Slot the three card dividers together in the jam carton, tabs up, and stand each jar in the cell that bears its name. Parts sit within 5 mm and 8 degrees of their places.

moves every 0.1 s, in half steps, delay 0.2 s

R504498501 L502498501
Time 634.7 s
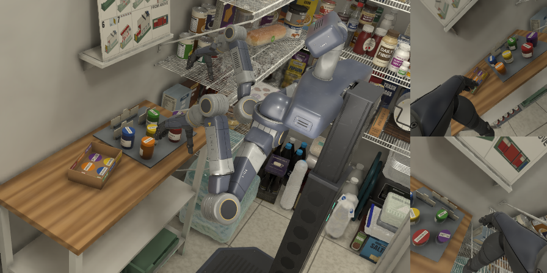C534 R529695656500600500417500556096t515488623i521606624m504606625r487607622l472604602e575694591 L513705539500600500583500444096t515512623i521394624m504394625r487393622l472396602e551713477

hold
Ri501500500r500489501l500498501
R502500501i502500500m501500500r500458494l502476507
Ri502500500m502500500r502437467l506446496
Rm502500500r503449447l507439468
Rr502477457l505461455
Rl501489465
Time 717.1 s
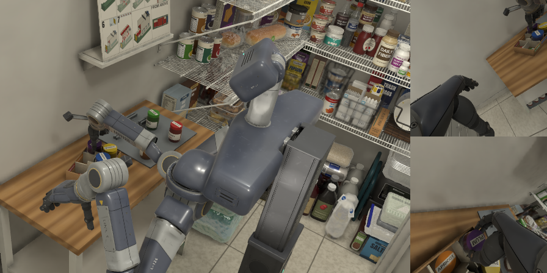C534 R439745575501600500481500598047t515515625i524576626m506577625r490543556l478542551e513711515 L452705445500600500587500450096t515512623i521394624m504394625r487393622l472396602e495713386

Rt500491500i500508500m500508500r500499502
Rm500506500r500498506l501498505
Rt500496500r500499504l501499504
Rt500501500i499501500r500499507l501498504
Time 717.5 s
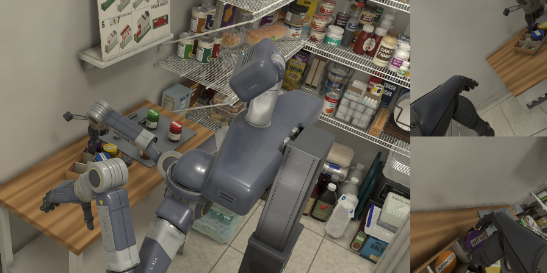C534 R439745575502600500481500598061t515508625i524584625m506584625r490542557l478541552e513711515 L452705445500600500587500450096t515512623i521394624m504394625r487393622l472396602e495713386

R504492501l501500504
R504478501r500499503
R508468507500498500500r500500502l500500502
R516466519500494500500l500500501
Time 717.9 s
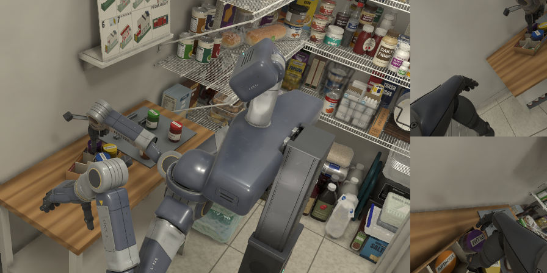C534 R439745575502600500481500598064t515507625i524586625m506586625r490541564l479539557e513711515 L452705445500600500587500450096t515512623i521394624m504394625r487393622l472396602e495713386

R529472539500488500500r500500501l500500501
R546482562500482500500
R558490578498478500500
R563496583498476502500e509520521
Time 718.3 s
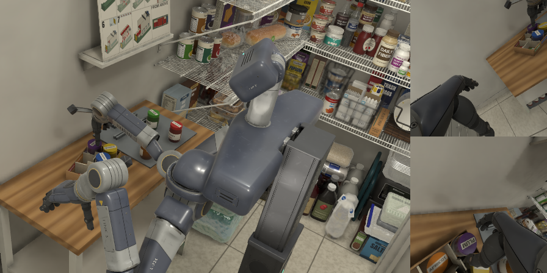C534 R444738581502600500474500597064t515507625i523586625m506586625r490540566l478539559e514712516 L452705444500600500587500450096t515512623i521394624m504394625r487393622l472396602e495713386

R563500583500474502500e505516525
R563500583502474500500e501512534
R563498583500474500500
R563498583500474500500
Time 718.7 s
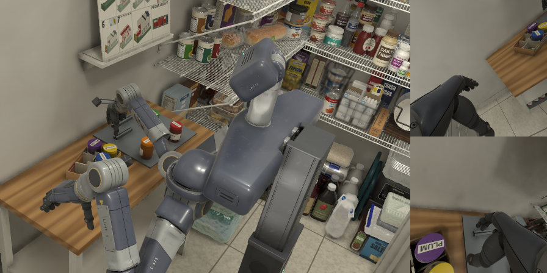C534 R455737596501600500459500591064t515507625i523586625m506586625r490540566l478539560e515715520 L452705445500600500587500450096t515512623i521394624m504394625r487393622l472396602e495713386

R563500583500472500500
R563500583500472500500
R563500583500474502500e494490567
R563500583500476502500
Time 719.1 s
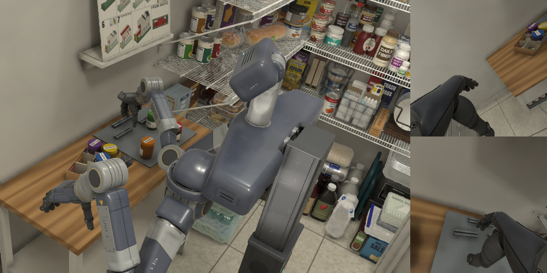C534 R468737614501600500442501581064t515507625i523586625m506586625r490540566l478539560e514717531 L452705445500600500587500450096t515512623i521394624m504394625r487393622l472396602e495713386

R560498579500476500500
R554498572500480500500
R546498560500484502500
R534500542502490500500
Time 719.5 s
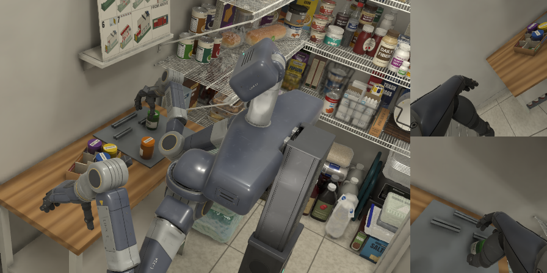C534 R481737632500600500428500569064t515507625i523586625m506586625r490540566l478539560e514714547 L452705445500600500587500450096t515512623i521394624m504394625r487393622l472396602e495713386

R522500524502496500500
R508498510
R502498502
R502498500500500500500
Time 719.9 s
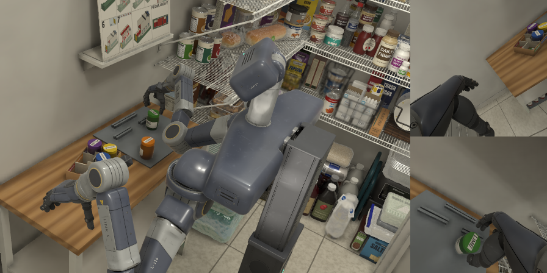C534 R488737642500600500422500563064t515507625i523586625m506586625r490540566l478539560e516712557 L452705445500600500587500450096t515512623i521394624m504394625r487393622l472396602e495713386

hold
R502504500
R502514500
R502522500e501504494
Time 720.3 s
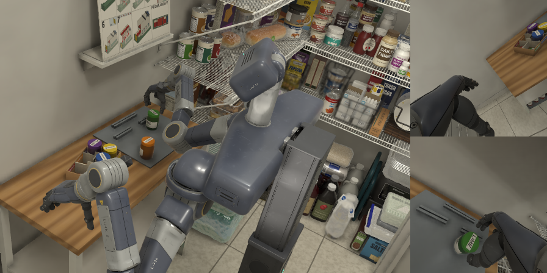C534 R488737642500600500422500563064t515507625i523586625m506586625r490540566l478539560e516712557 L452705445500600500587500450096t515512623i521394624m504394625r487393622l472396602e495713386

R502522500
R502520500
R502516500
R502512500
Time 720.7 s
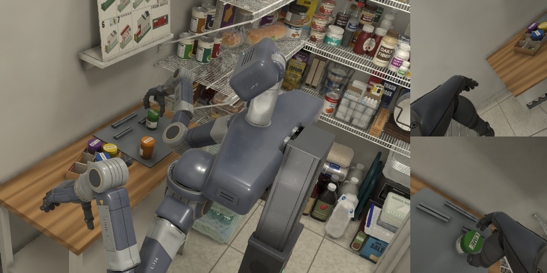C534 R488742642500600500422500563064t515507625i523586625m506586625r490540566l478539560e516713556 L452705445500600500587500450096t515512623i521394624m504394625r487393622l472396602e495713386

hold
hold
hold
hold
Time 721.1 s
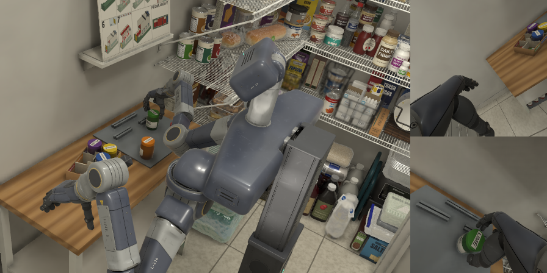C534 R488744642500600500422500563064t515507625i523586625m506586625r490540566l478539560e517714556 L452705445500600500587500450096t515512623i521394624m504394625r487393622l472396602e495713386

R502500500
hold
R502500498
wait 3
Rt500504500i500495500m500495500
hold
Rt500504500i500495500m500495500
Rt500504500i500495500m500495500
